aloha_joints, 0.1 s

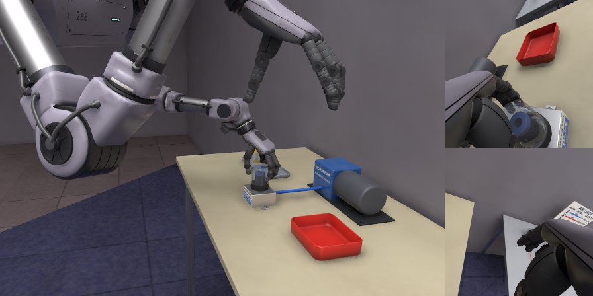R joints 31 14 122 -164 115 -172, 504 -196 1279, 0 0 -100, 100 0 0, 96, tips 15 -12 123, 26 105 124, 5 106 125, -16 106 122, -40 102 103. L joints -20 29 108 33 -51 -11, 374 374 947, -1 1 -100, -95 30 1, 61, tips 15 -9 124, 24 -84 125, 5 -85 125, -11 -40 66, -27 -38 59. Torso joints 667. Base. Camera 548 -719 1354, -25 93 -28, 96 27 1
[-0.345, 0.504, 1.893, 0.580, -0.884, -0.198, 0.63, 0.015, -0.009, 0.124, 0.024, -0.084, 0.125, 0.005, -0.085, 0.125, -0.011, -0.040, 0.066, -0.027, -0.038, 0.059, 0.549, 0.250, 2.127, -2.859, 2.011, -2.994, 1.00, 0.015, -0.012, 0.123, 0.026, 0.105, 0.124, 0.005, 0.106, 0.125, -0.016, 0.106, 0.122, -0.040, 0.102, 0.103, 0.667, 0.000, 0.000, 0.000]

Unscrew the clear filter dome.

[-0.247, 0.634, 1.803, 1.057, -1.029, -0.801, 0.63, 0.015, -0.009, 0.124, 0.023, -0.084, 0.125, 0.005, -0.084, 0.125, -0.011, -0.040, 0.066, -0.027, -0.038, 0.059, 0.550, 0.250, 2.127, -2.859, 2.011, -2.994, 1.00, 0.015, -0.012, 0.123, 0.026, 0.105, 0.124, 0.005, 0.106, 0.125, -0.016, 0.106, 0.122, -0.040, 0.102, 0.103, 0.667, 0.000, 0.000, 0.000]
